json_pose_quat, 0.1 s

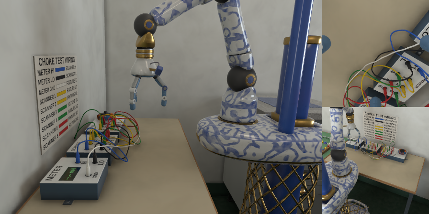R 442 136 1048, 0 -1 -100, 100 2 0, 119, tips 0 -68 146, 59 34 147, -58 34 147. Base. Camera 418 959 1210, -4 -98 -21, -100 4 3
{"arm": {"position": [0.442, 0.136, 1.048], "rotation": [0.004, 0.700, 0.714, -0.001], "gripper": 0.119, "thumb": [0.000, -0.068, 0.146], "index": [0.059, 0.034, 0.147], "middle": [-0.058, 0.034, 0.147]}, "base": [0.000, 0.000, 0.000]}

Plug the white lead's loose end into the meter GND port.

{"arm": {"position": [0.432, 0.105, 1.051], "rotation": [0.003, 0.597, 0.802, -0.004], "gripper": 0.120, "thumb": [0.000, -0.068, 0.147], "middle": [-0.059, 0.034, 0.147]}}
